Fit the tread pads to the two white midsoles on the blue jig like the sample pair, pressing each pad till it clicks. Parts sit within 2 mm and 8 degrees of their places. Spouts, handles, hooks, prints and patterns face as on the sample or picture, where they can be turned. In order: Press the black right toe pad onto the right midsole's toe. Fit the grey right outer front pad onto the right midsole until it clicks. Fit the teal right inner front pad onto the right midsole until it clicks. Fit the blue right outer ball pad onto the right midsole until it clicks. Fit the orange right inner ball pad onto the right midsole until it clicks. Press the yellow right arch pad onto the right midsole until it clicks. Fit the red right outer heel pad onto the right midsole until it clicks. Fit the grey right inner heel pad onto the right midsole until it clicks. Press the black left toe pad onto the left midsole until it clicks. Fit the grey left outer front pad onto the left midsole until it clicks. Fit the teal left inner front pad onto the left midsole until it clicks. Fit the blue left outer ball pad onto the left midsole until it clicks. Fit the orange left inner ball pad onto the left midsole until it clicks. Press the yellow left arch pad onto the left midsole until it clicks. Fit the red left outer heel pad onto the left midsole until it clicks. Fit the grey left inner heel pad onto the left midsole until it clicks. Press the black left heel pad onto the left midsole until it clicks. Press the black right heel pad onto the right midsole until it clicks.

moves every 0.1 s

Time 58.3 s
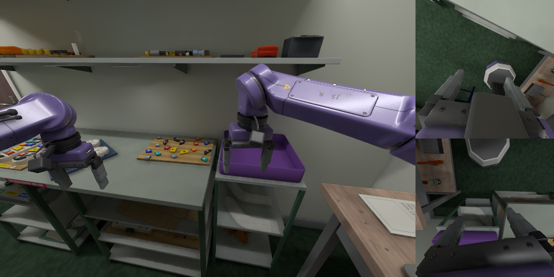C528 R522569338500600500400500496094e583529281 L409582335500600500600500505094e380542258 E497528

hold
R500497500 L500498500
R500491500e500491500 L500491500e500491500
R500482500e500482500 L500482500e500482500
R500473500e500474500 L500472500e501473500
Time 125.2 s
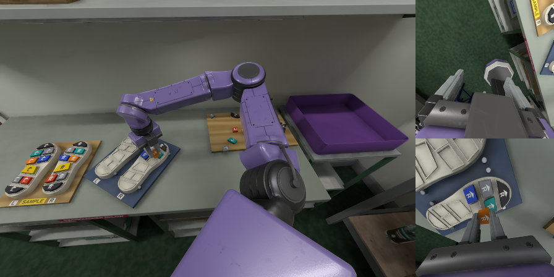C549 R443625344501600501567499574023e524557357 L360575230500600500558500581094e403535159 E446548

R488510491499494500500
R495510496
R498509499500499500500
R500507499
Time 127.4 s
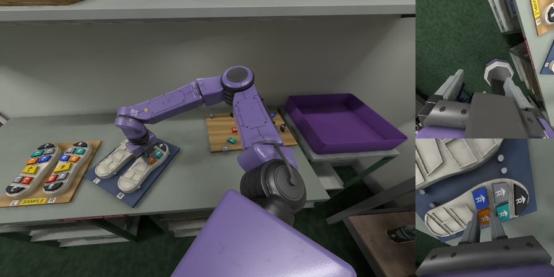C548 R437633342499600501563500578024e518560358 L360575230500600501558500581094e402536160 E446548

R501503500
R501501500
R501500500499500499510
R501500500499500499506
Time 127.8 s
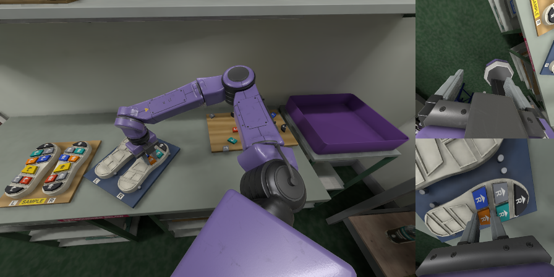C549 R438633341499600501563500578032e519559357 L360575230500600500558500581094e403535159 E446548

hold
hold
R500498500
R500496500
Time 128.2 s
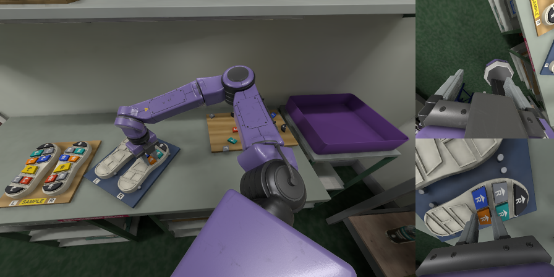C549 R439633341500600500563500578030e519559357 L360575230500600500558500581094e403535159 E446548

R501491500
R504483501500499500500
R510477503500497500500
R525479509500492500500
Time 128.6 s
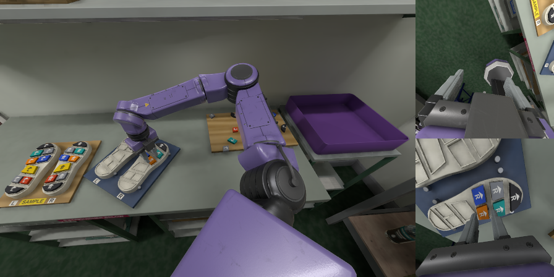C549 R440628342500600500561500579030e521558357 L360575230500600500558500581094e403535159 E446548

R542485516500488500515
R560493522500483500500
R572497527500480499500
R579499529500478499500
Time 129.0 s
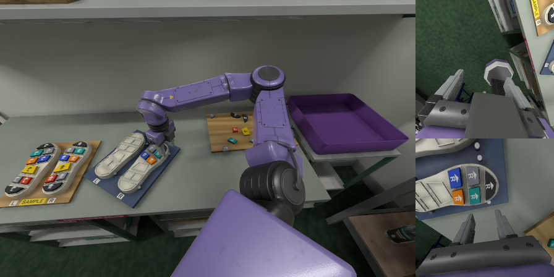C549 R459625349500600501546500589045e539559357 L360575230500600500558500581094e403535159 E446548

R581500529500477499500
R581501528500476499500
R581501528500476499500e571565466
R581502528500476499500e562563458
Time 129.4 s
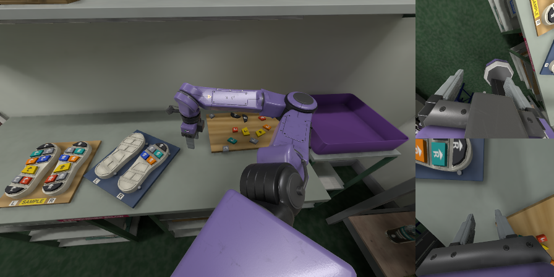C549 R484624358499600500521500598045e565575350 L360575230500600501558500581094e403535159 E446548

R582502529500477499500
R583501529500477498500
R583501530500477498500
R583500530500477498500
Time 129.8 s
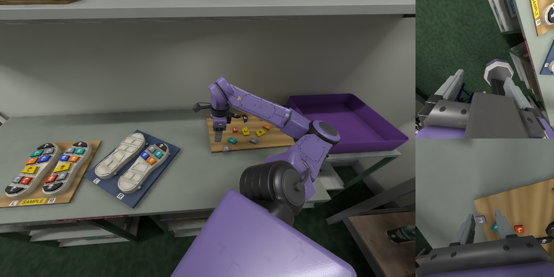C549 R510625368498600500495500600045e582591334 L360575230500600501558500581094e403536159 E446548

R583500531500477498500
R584500531501477498500
R583500530501476499500
R581501529501477499500
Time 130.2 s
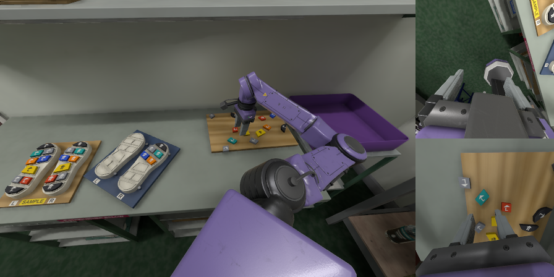C549 R536625378499600500469500595045e592591319 L360575230500600500558500581094e403536159 E446548

R576503528500478499500
R567509524500481498500
R555515520500485499500
R540519515501489499500
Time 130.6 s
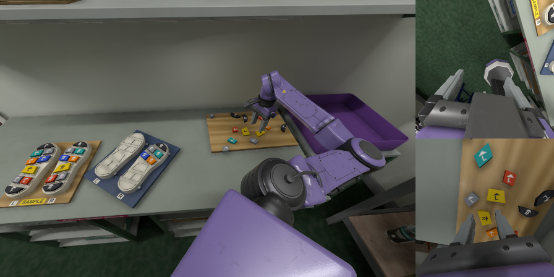C549 R557628385499600500450500587045e596587312 L360575230500600500558500581094e403536159 E446548

R526521510501493499500
R514518505
R507514502
R502509501
